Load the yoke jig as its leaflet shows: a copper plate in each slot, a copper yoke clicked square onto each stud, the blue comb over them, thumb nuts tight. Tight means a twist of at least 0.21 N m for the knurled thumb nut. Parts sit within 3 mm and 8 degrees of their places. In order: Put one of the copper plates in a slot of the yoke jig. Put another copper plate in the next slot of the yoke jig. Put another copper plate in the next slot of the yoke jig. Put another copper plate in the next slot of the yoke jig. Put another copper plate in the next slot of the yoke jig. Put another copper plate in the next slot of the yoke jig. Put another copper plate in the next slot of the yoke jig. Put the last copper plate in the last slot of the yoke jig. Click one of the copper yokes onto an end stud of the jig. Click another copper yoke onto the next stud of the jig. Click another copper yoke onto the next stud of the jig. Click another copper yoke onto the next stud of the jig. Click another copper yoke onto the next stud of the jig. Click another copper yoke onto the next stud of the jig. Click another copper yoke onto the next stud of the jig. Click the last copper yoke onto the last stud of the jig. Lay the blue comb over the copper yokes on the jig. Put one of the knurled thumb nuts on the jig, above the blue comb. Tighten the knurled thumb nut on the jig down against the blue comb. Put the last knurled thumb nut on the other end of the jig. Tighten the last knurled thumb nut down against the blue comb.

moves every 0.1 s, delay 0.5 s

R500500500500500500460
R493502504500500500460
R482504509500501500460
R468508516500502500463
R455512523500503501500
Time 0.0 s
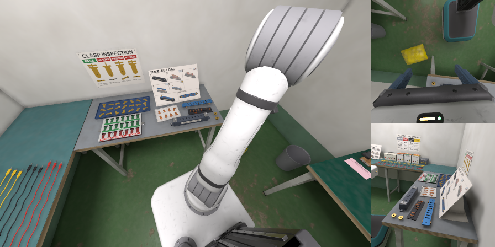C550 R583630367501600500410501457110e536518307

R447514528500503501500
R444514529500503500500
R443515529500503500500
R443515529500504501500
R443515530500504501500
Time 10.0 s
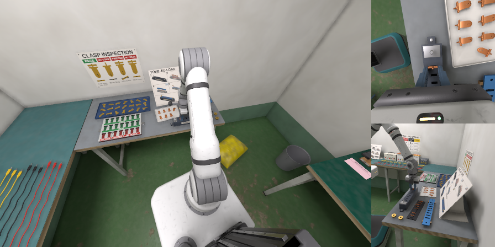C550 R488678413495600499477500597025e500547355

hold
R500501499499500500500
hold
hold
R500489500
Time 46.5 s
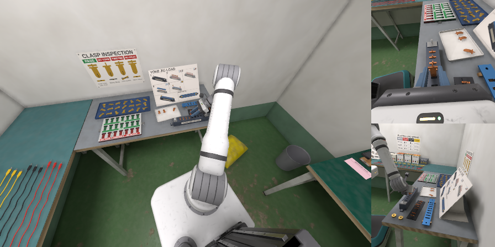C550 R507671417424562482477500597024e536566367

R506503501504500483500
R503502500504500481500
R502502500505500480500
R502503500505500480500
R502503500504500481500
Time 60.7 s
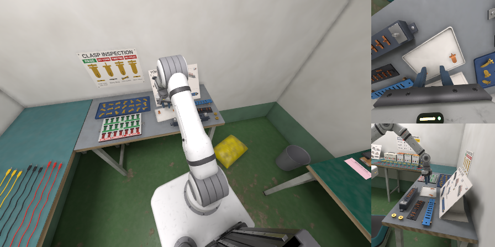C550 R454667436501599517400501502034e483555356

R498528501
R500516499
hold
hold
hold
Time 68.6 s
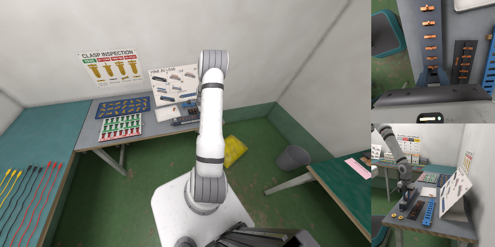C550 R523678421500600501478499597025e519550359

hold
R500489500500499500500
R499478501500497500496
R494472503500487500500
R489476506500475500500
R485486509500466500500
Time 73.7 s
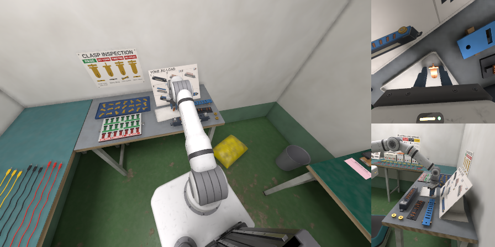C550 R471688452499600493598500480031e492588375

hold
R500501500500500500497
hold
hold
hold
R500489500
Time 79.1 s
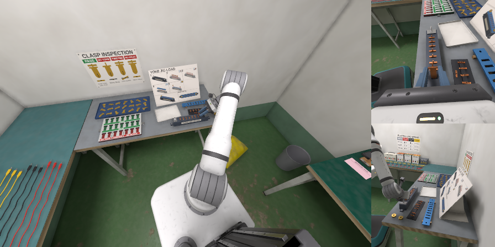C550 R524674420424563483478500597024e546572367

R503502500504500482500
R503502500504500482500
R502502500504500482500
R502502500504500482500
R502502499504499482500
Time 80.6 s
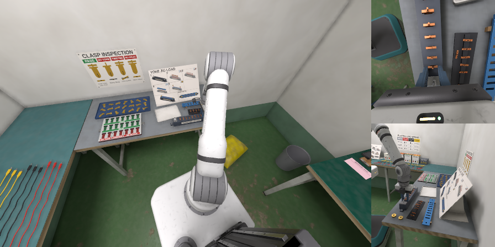C550 R529678422498600500478499597025e524551359

R499502498499500500510
hold
hold
hold
hold
hold
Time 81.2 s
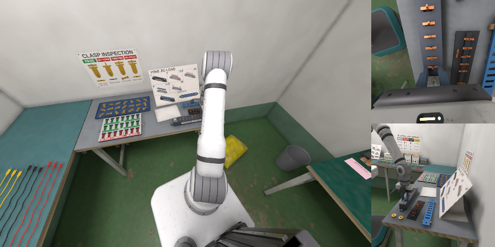C550 R529678422501600501478500597025e522551359

R498491501
R496480504
R485477515500503500500
R473482527500505501500
R463491538499506501500
R461499540499507500500
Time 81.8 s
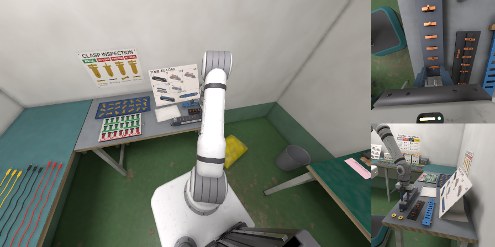C550 R529678422501600500478500597035e522550359

R467513534500506500500
R475524525501504500500
R487529513
R496526504
R500515500
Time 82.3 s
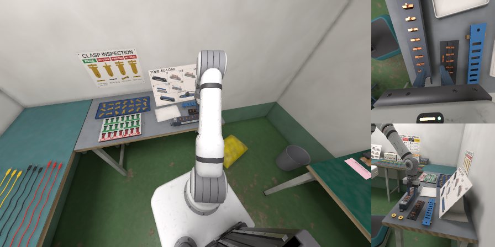C550 R516669434500600499485501599035e514555363

hold
hold
hold
hold
R501505499500501501500
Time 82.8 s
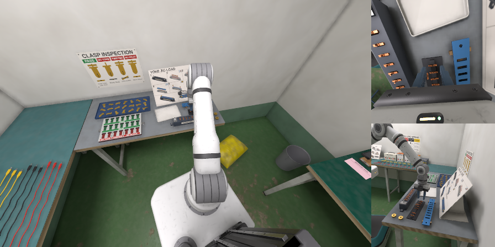C550 R507681443500600500490500599035e511566370

R501510499
R501512499500501500500
R500509500
R500505499
hold
R500500500
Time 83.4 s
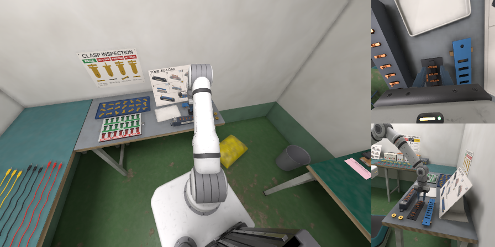C550 R508683443499600500491500600035e511567370

R500500500500500500493
R500500500
hold
hold
R500500500500500500493
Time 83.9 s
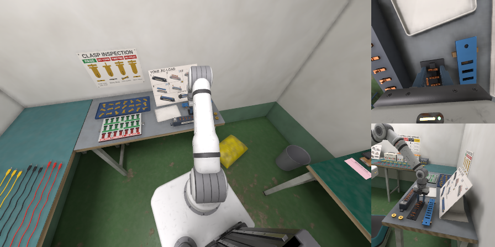C550 R508686443500600500491500600035e511569371

hold
hold
hold
R500500500500500500493
R500500500500500500504
hold
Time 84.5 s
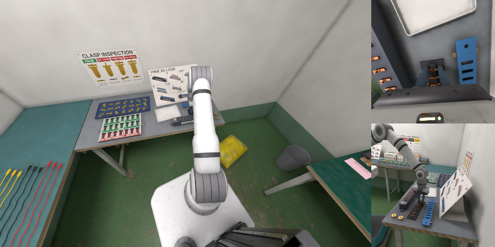C550 R508686443500600500491500600025e511569371

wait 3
R500490500
R500479499
R498468496500499500500
R494464492
R485470480500498500500
R477481467500496500500
R471491459500495500500
R469497456499495500500
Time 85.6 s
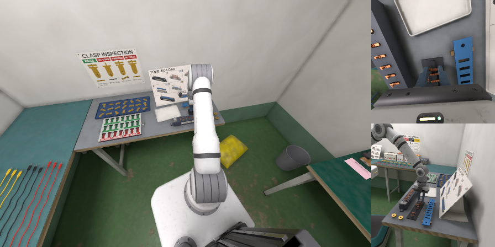C550 R507678443500600500491500600025e511564368

R469499456499495500500
R472500460500495500500
R480506472
R489511485499498500500
R496509495
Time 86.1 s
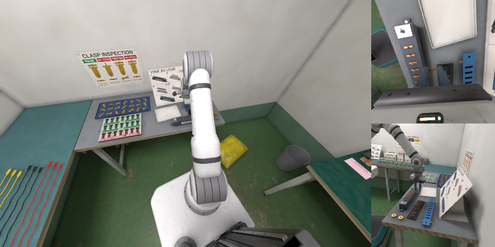C550 R495669426500600500484500599025e504548357

hold
hold
hold
R501504500500499500500
R501507499500498500500
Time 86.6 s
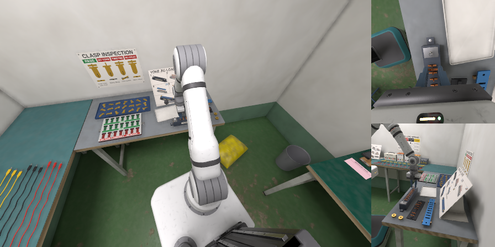C550 R486673413500600500478500598025e499544352

R501507499500498500500
R500506500
hold
R500501500
hold
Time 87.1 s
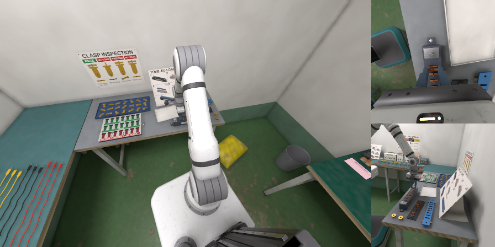C550 R486674413500600500477500597025e499545353

hold
R500503500
R500506500
hold
hold
R500499500
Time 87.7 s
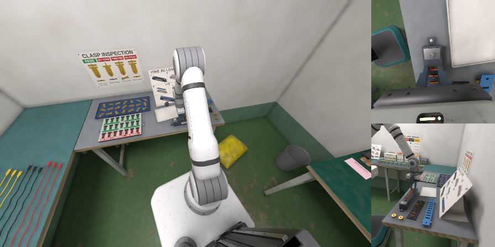C550 R486676413500600500476500597025e499546354

R500496500500499500500
hold
hold
hold
R500502500
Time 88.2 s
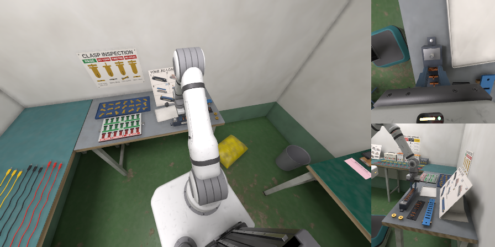C550 R486677413500600500476500597025e499547355

R500503500500500501510
R500503500
hold
hold
hold
hold
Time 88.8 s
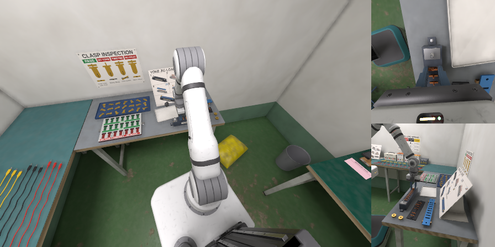C550 R486676413500600500475500597025e499547355

R501489501
R504480504
R515479516501502500500
R526486529500503500500
R534493540500504500500
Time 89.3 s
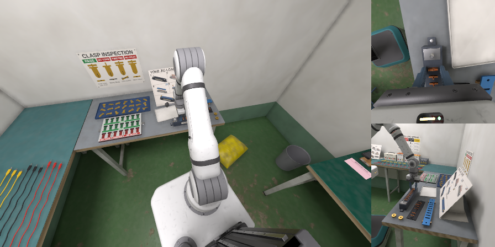C550 R486677413499600500475500597035e499547355

R537498543500504500500
R538500543500504500500
R536503541500504499500
R529514534500503499500
R521525524501502500500
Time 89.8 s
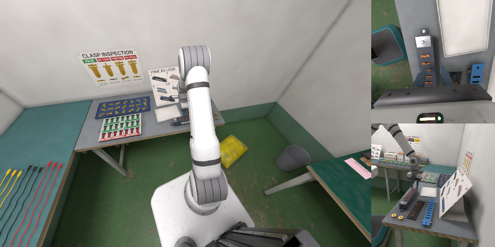C550 R496669424499600500479500598035e505547356

R511529512501502500500
R504524504
R500514500
hold
hold
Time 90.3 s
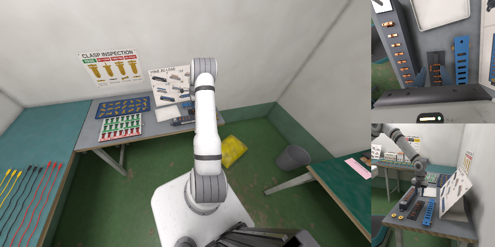C550 R513674443499600499485500599035e514562367

hold
hold
hold
R499505500500499500500
R499510500
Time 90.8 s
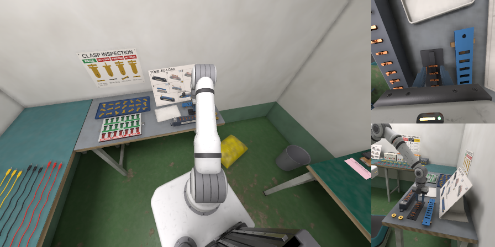C550 R514681444499600500486500599035e514566370

R499512500
R500509500
R500505500
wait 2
R500500499500500500493
hold
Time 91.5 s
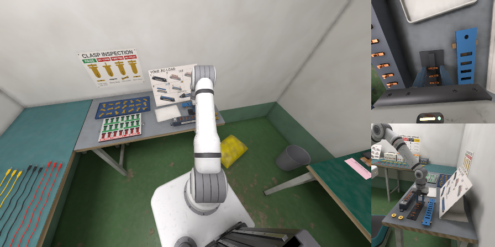C550 R514685444500600500485500599035e514569371

hold
R500499500500500500493
hold
hold
hold
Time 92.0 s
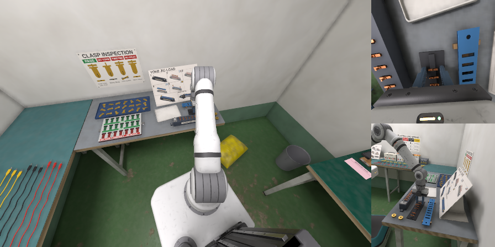C550 R514686444500600500485500599028e514569371

R500500500500500500493
R500500500500500500504
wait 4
R500487500
R499473498
R494462491500499500500
R487461482
R476473467500498500500
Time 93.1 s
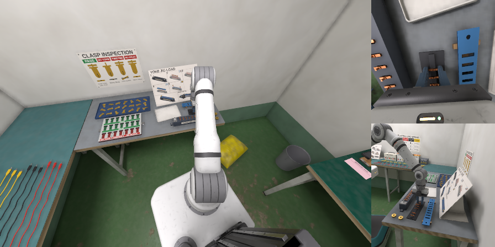C550 R514686444500600500485500599025e514569371

R467488454500497500500
R463497448499496500500
R464500450499497500500
R474506463499498500500
R484511478
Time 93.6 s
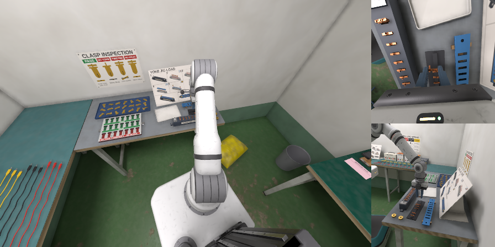C550 R510670439500600501484499599025e511554362

R493509491
R498504497
hold
hold
R501503500500498500500
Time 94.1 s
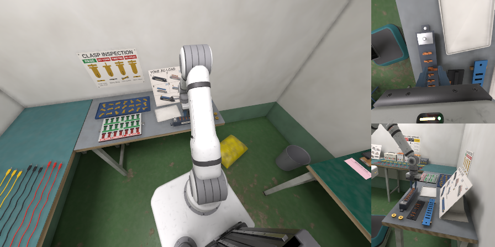C550 R493671416500600500479500598025e503544353

R501506500
R501507499500498500500
R500506500
R500503500
hold
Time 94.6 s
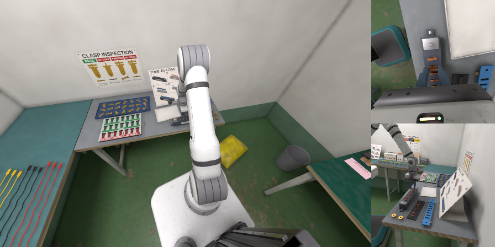C550 R492673414500600500479500598025e502545353

hold
R500503500
R500506500
R500505500
hold
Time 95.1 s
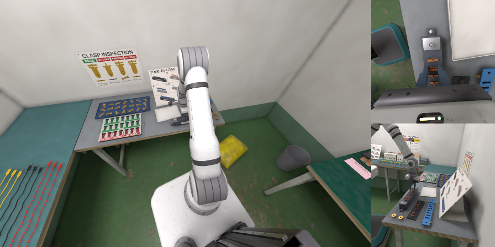C550 R492676414500600500476500597025e502546355

hold
R500499500
R500496500500501500500
R500496500
hold
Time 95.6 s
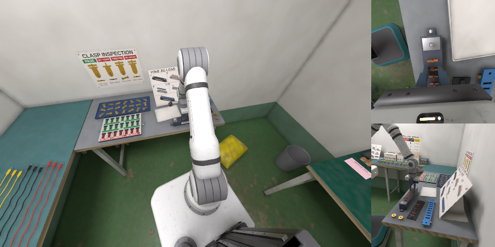C550 R492677414500600500476500597025e502547356

hold
hold
R500502500
R500504500500500500510
hold
hold
